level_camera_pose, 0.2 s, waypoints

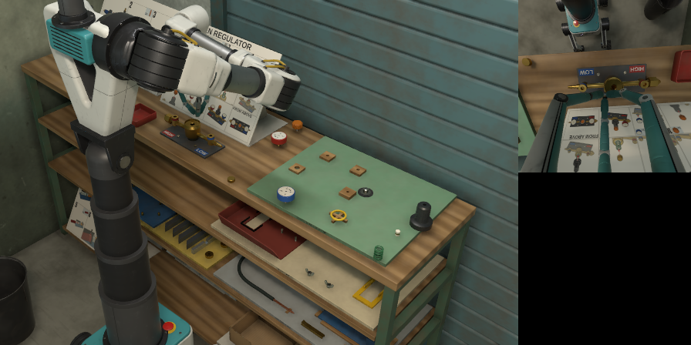R -184 1008 1702, 0 100 0, -24 0 97, 7, tips 0 -9 199, 8 5 199, -9 5 199. Base. Camera 1971, 0 59 81, 100 -1 0
R454752675500600500476500597007t500500500i500500500m500500500 B500500500

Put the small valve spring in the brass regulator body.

R449757679500600501476499597000t500510497i486493494m514492494
